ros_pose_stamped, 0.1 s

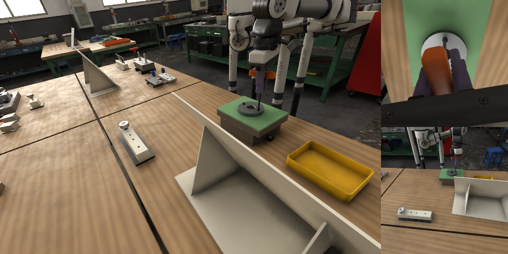R 530 285 176, 0 1 -100, 99 16 0, 17. Base. Camera 1045 574 429, -49 -66 -56, -75 65 -11
pose: {position: {x: 0.5296, y: 0.2850, z: 0.1760}, orientation: {x: -0.647, y: -0.762, z: -0.003, w: 0.002}}
gripper: {position: 0.0171}
base: {forward: 0.0000, left: 0.0000, turn_left: 0.000}

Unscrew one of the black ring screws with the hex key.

pose: {position: {x: 0.5300, y: 0.2856, z: 0.1763}, orientation: {x: -0.822, y: -0.569, z: -0.004, w: 0.002}}
gripper: {position: 0.0005}
base: {forward: -0.0001, left: 0.0001, turn_left: 0.000}
